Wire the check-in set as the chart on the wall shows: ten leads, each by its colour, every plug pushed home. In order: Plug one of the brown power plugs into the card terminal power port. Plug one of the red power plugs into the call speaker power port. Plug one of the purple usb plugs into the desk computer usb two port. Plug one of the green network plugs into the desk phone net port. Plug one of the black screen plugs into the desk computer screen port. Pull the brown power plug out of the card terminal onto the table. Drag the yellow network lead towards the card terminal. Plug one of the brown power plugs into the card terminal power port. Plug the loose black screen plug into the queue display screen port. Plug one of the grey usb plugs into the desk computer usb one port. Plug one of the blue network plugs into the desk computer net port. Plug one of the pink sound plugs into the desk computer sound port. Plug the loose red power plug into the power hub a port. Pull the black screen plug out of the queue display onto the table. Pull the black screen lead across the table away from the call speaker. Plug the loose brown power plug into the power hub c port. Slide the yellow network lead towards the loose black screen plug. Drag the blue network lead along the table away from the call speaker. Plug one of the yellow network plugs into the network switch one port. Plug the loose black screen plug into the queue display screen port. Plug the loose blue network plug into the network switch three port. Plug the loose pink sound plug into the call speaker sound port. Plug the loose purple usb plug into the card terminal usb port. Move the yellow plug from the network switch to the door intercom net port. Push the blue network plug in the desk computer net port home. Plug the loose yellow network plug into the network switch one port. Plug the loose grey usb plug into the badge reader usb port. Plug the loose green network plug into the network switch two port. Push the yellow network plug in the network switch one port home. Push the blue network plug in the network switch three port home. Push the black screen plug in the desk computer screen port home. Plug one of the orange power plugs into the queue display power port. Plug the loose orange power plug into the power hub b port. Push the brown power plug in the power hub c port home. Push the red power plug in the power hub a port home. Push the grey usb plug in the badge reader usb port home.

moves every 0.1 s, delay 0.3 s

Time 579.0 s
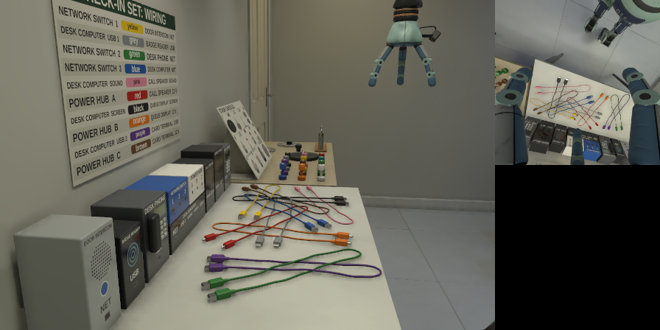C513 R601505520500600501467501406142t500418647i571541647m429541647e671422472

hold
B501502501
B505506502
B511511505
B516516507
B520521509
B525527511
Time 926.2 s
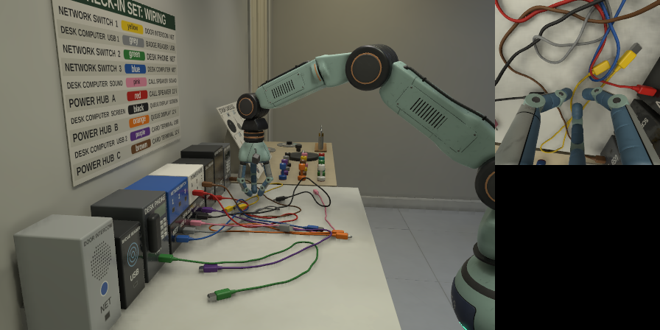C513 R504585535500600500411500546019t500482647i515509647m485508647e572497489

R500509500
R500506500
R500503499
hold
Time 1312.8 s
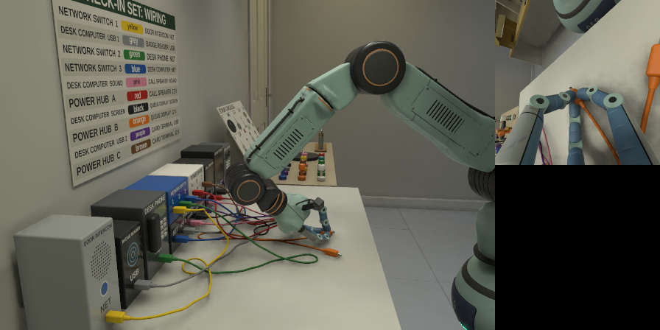C513 R543592472573559533446581476007t500490645i512502645m488502645e563498454

R506463504t500505497i483494490m517494490
R509455507
R513450512499498503500t500505497
R515450519497495507500i482494490
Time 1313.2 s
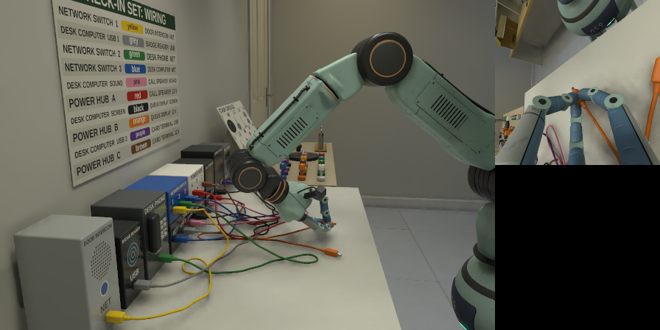C513 R544581473573560533446580476005t500493644i512503646m488504645e568491455

R515459528495489514500t500504498
R514467538494484519500
R512475545495480521500
R509482550498478520500m518494490
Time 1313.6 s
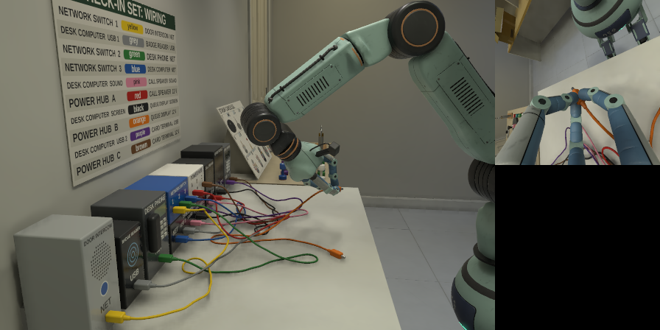C513 R550561482562569536439572467005t500493644i512503646m488504645e587475457

R506487554501476517500
R503490558504473514500
R500495559507472510500
R497499558508471506500i481495489m518495489
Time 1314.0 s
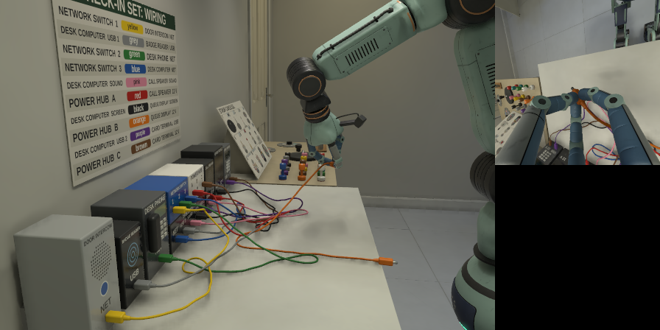C513 R554552504526584547435551444005t500493644i512503646m488504645e615464457

R493503555509471502500t500503498
R490506552510471499500
R487509547510470498500t500503499i482495490m518495490
R484512541510471497500
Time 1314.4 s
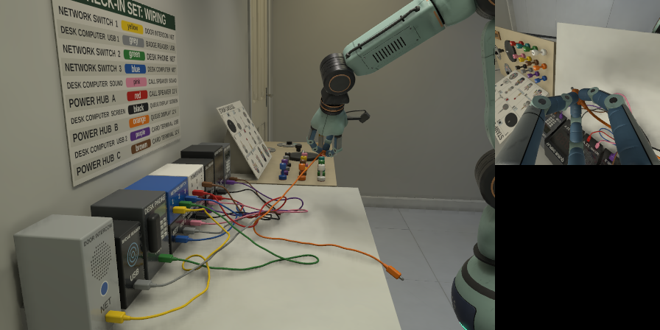C513 R552551529495580560459553426005t500493644i512504646m488504645e623462454

R481515535509472496500
R478516531508472496500
R478516526508473497500t500502499i482494489
R477517520507474498500m519496490
